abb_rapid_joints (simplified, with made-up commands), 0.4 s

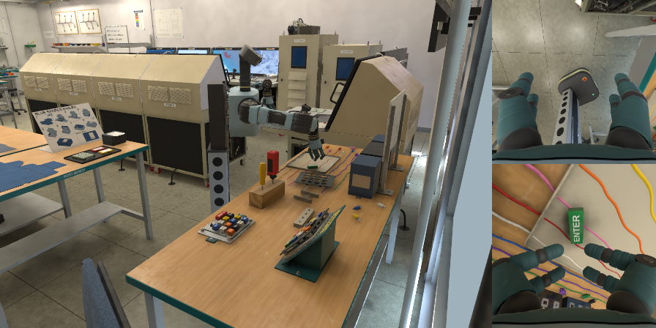R joints 85 34 -102 108 -110 73 159, 458 -81 49, 20 2 -98, -17 99 -1, 23, tips 19 -20 109, 19 20 109, -19 20 109, -19 -20 109. L joints 99 133 -82 136 -84 104 -27, 202 472 196, 0 0 -100, 86 -50 0, 112, tips 19 66 131, 19 -66 131, -19 -66 131, -19 66 131. Torso joints 654. Base. Camera 56 -1888 703, 0 94 -35, 100 0 -1
T_ROB_R: MoveAbsJ [85.3,34.3,-102.3,108.4,-109.9,73.0,158.6], v10, fine, tool0;
T_ROB_R: g_MoveTo 23.4;
T_ROB_R: Set_thumb [18.6,-19.5,108.7];
T_ROB_R: Set_index [18.6,20.0,109.1];
T_ROB_R: Set_middle [-18.6,19.9,109.1];
T_ROB_R: Set_ring [-18.6,-20.3,108.6];
T_ROB_L: MoveAbsJ [98.7,133.0,-82.5,135.5,-84.5,103.9,-27.5], v10, fine, tool0;
T_ROB_L: g_MoveTo 111.7;
T_ROB_L: Set_thumb [18.6,66.1,131.1];
T_ROB_L: Set_index [18.6,-66.1,131.0];
T_ROB_L: Set_middle [-18.6,-66.1,131.0];
T_ROB_L: Set_ring [-18.6,66.1,131.0];
Set_torso [654.5];
Set_base [0.0,0.0,0.0];

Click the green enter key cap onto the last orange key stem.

T_ROB_R: MoveAbsJ [85.2,34.1,-102.1,108.2,-110.1,72.8,158.7], v10, fine, tool0;
T_ROB_R: Set_thumb [18.6,-19.6,108.6];
T_ROB_R: Set_index [18.6,20.1,109.0];
T_ROB_R: Set_middle [-18.6,19.7,109.0];
T_ROB_R: Set_ring [-18.6,-20.4,108.5];
T_ROB_L: MoveAbsJ [98.7,133.0,-82.5,135.5,-84.4,103.9,-27.5], v10, fine, tool0;
Set_base [0.2,0.1,0.0];
